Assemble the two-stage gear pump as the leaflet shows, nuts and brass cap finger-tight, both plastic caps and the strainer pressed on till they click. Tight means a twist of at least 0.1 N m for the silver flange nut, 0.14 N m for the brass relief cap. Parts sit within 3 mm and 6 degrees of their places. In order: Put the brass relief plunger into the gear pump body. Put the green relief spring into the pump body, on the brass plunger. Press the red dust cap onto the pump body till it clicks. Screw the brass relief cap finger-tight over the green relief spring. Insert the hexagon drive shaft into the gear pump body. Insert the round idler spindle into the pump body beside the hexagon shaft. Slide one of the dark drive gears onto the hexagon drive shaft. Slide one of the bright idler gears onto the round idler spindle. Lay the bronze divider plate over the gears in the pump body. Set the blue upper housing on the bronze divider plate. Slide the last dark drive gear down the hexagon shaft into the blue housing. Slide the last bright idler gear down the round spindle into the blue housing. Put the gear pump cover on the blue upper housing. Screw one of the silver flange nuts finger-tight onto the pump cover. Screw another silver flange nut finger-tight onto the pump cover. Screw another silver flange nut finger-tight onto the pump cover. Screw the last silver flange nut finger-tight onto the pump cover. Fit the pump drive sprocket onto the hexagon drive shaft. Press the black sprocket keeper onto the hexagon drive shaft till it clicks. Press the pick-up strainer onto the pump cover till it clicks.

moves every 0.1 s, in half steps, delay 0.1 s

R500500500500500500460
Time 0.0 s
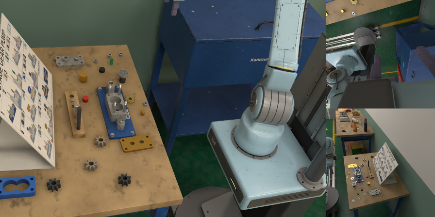C544 R544689562500600500472500596072e623626542

R500502498500500500460
R500504498500500500460
R496522482500500500464
R490548461
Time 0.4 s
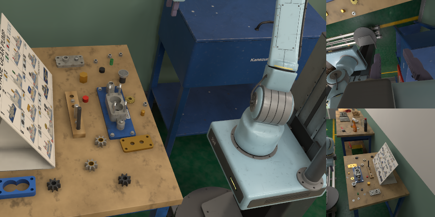C544 R544690562500600500472500596039e623626542

R482572430
R477590403
R473600383
R471600379
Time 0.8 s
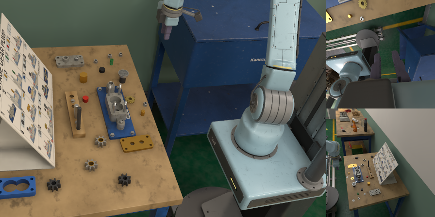C544 R540707545500600500472500596024e618627544

R471600379
R473600381
R477600397
R481598420
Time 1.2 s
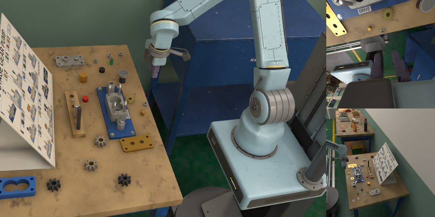C544 R534726522500600500471500596024e600632544

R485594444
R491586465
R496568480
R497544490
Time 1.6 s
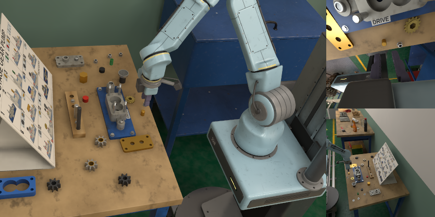C544 R531749508501600500471500596024e580641543

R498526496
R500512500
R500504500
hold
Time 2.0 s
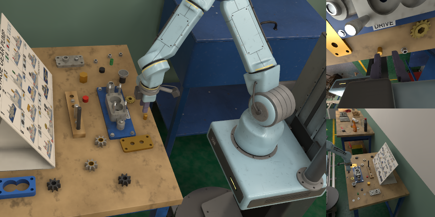C544 R531754507500600500471500596024e575644544

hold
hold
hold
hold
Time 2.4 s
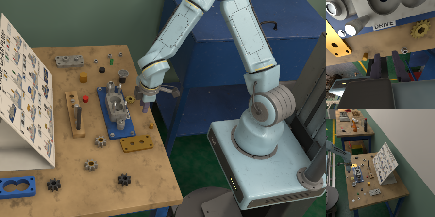C544 R531754507500600500471500596024e575645543

R509500489
R518500476
R528500456
R533500447e489484465
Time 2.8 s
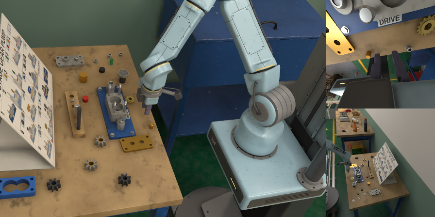C544 R533754503500600501472499596024e575644542

R531500453e489486467
R521502468500502500500e492492477
R511506485e493500489
R505508494e492504495
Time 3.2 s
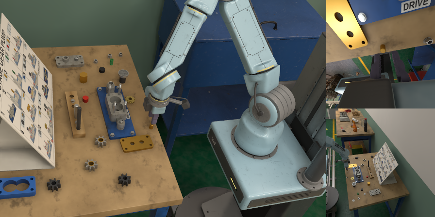C544 R539754494500600501472499596024e573641536

R500506498e494504499
Re498502500
R500500500
hold
hold
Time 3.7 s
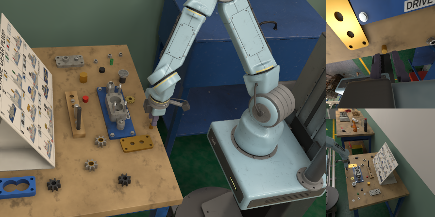C544 R539755494500600500472500596024e572641535

R500504500
R498510500
R498516498
R500518500
R500516502
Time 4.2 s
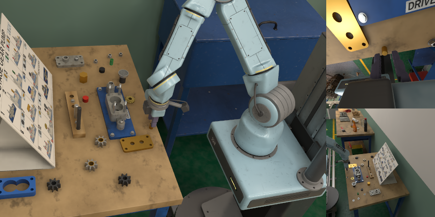C544 R539757494500600500472500596024e570643535

R500512504
hold
R500502502
R500500502500500500476
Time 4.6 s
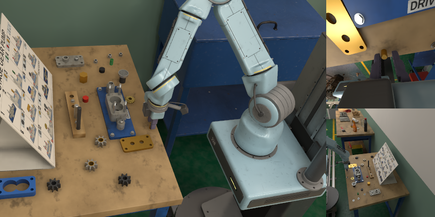C544 R539760494500600500472500596024e569644535

hold
hold
hold
hold
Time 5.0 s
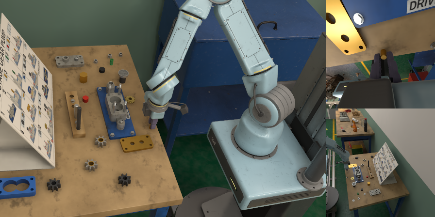C544 R539760495500600500472500596013e569644536

hold
hold
hold
R500482500
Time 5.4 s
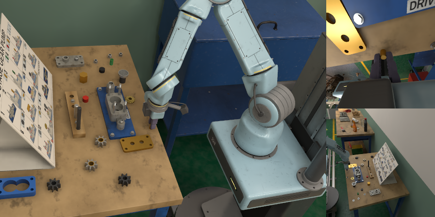C544 R539760495500600500472500596012e569644536

R498462502
R494440518
R487430537
R474446564
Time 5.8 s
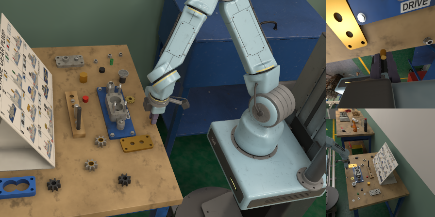C544 R538752496500600501472499596012e575640537

R458472584
R441490593
R429498590
R416502581e477538528
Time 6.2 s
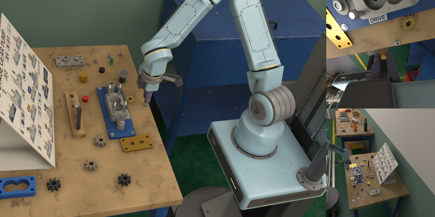C544 R530744512500600500472500596012e583640545

R409502570
R413500552
R420500537
R438500522
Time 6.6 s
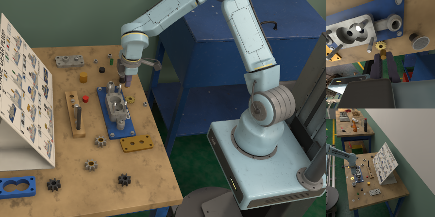C544 R512744528501600500472500596012e577649551

R453500512
R471500507
R484502503
R494504501
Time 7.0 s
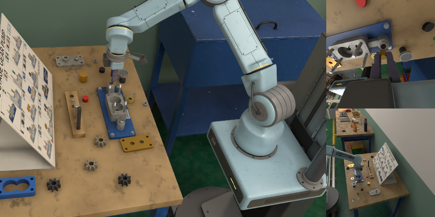C544 R501744531500600500472500596012e571655550

R498506500
hold
hold
R500500500
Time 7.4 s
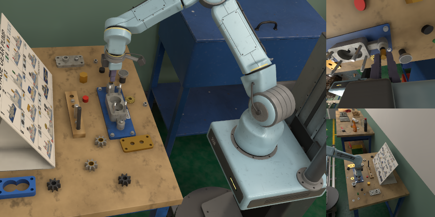C544 R500745531500600501472500596012e570656550

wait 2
R500504500
R500506500
R500510500
R500514500
R500520500
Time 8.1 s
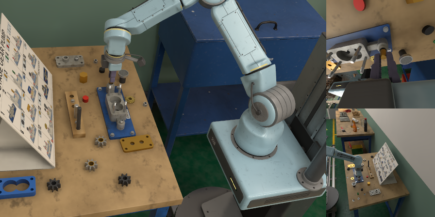C544 R500746531500600501472499596012e569656551

R500522500
R500516500
hold
hold
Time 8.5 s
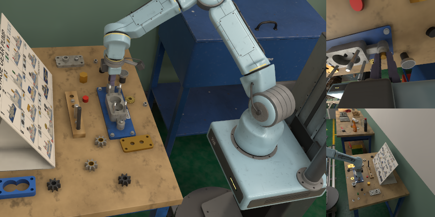C544 R500750531500600501472500596012e568658551

R500502500500498500510
R500502500500498500507
hold
hold
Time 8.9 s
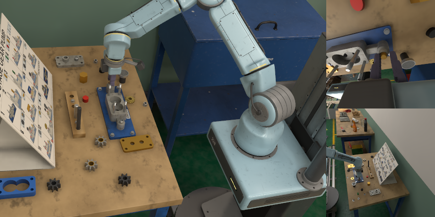C544 R500750531500600501472500596019e568658551

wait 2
R500490500
R500482500500500500504
R501484514
R499494536
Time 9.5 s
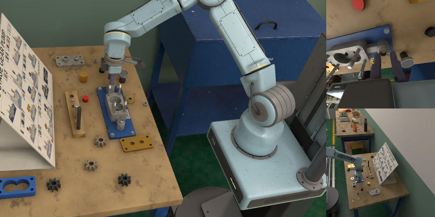C544 R500748531500600501472500596020e569657551

R496498568500502500500
R493500596
R493500614
R493502616
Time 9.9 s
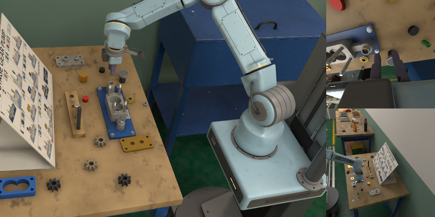C544 R500747545500600501472499596023e572660556

R495500602
R497502580e507530529
R497506556e504530524
R496514538
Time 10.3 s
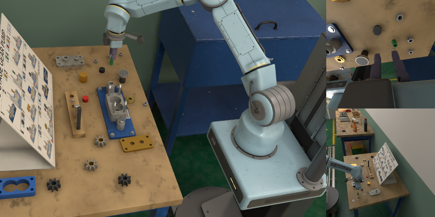C544 R499748566501600500472500596023e574666563

R498526520
R499534510
R500528504
R500514500
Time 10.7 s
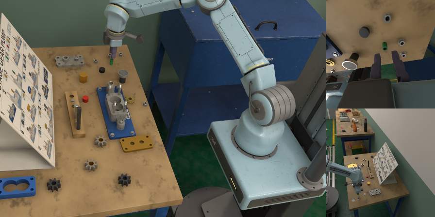C544 R498753572501600501472500596023e574671566

R500504500
hold
hold
hold
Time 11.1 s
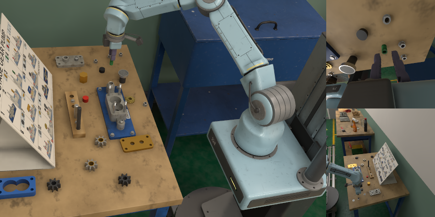C544 R498755572500600501472499596023e573672566

hold
R500504500
R500510500
R500520500
R500524500
R500522502
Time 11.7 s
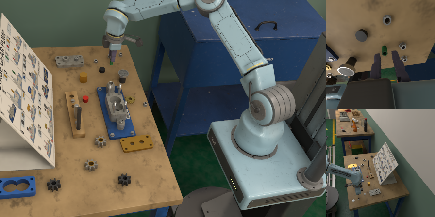C544 R498757572500600501472499596023e573674566

R500514504
R500506504
hold
hold
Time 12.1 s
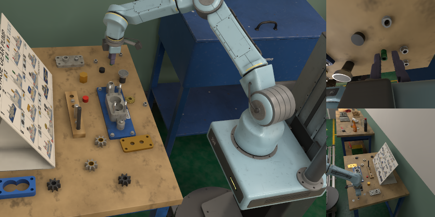C544 R498760573500600501472499596023e572676567

R500500500500500500477
hold
hold
hold
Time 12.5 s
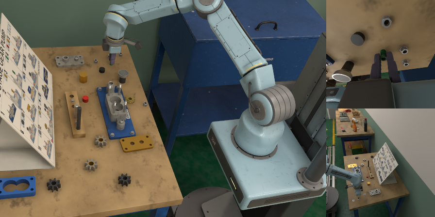C544 R498760573500600501472499596013e572676567

hold
hold
hold
hold
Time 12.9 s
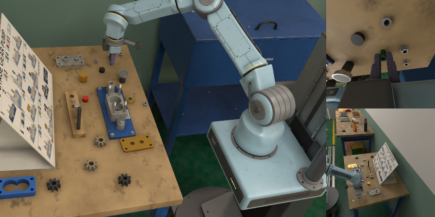C544 R498760573500600501472499596012e572676567

R500482500
R500462498
R501440484
R502430462
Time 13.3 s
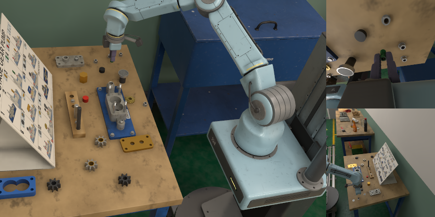C544 R498755572500600501472499596012e573673567

R504444430
R505470404
R506490388
R507498384498498498500
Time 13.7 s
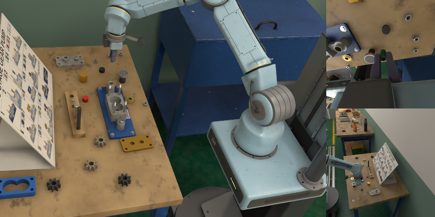C544 R499745556500600501472499596012e575663561

R506500396
R506500418
R503500444
R502500462
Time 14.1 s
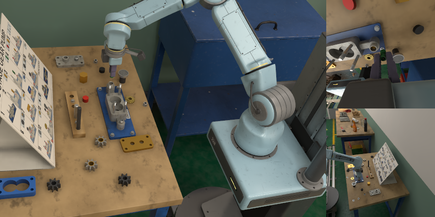C544 R500745536501600500472500596012e571659555

R500500478
R501500490
R500504496
R500506500
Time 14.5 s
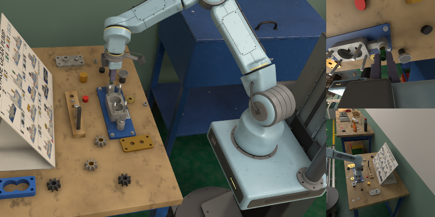C544 R500745531501600500472500596012e570658554

hold
R500502500
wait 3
R500502500
R500506500502498502500e498496496
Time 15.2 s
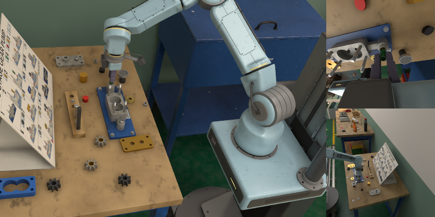C544 R500746531501600500472500596012e570659554

R500510500e496498496
R500514498500500500500
R500518500
R500518500
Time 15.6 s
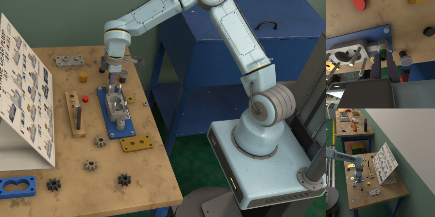C544 R500748531500600501471500596012e569659553

R500510500
hold
hold
R500502500500500500510
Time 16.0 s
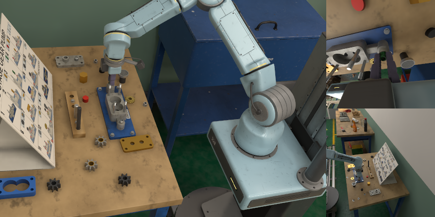C544 R500750531500600501471499596012e569660554

R500502500500500500507
hold
hold
R500500500
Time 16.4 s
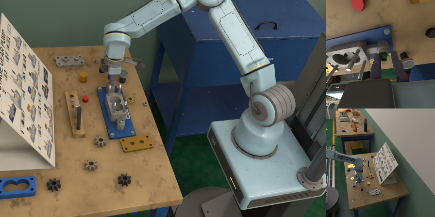C544 R500750531500600501471499596022e568660554

hold
hold
hold
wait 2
R500482498
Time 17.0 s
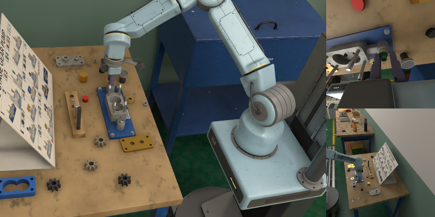C544 R500750531500600501471499596019e568660554

R500466496500500500512
R496464496500502500500
R489474491500506500500
R468486477500516500500
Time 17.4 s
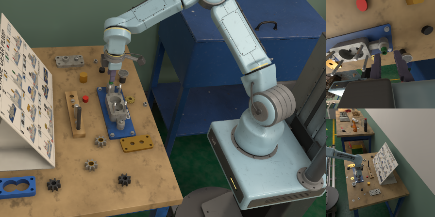C544 R500745531500600501472499596027e570657553

R447496461500526500500
R432510452500532500500
R428520451500534500500
R442542458498528500500
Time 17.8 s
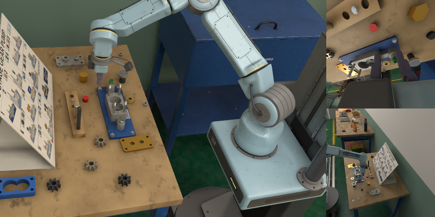C544 R490744523500600501488499599031e561660546

R458560472500520500500
R475556484500512500500
R487540489500506500500
R494522495
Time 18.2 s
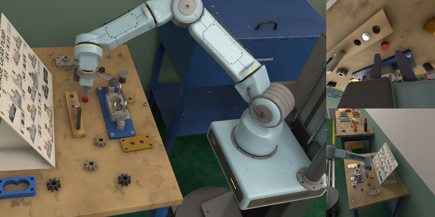C544 R480755516501600500505500600031e551670541

R498510500
hold
hold
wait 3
R502506502
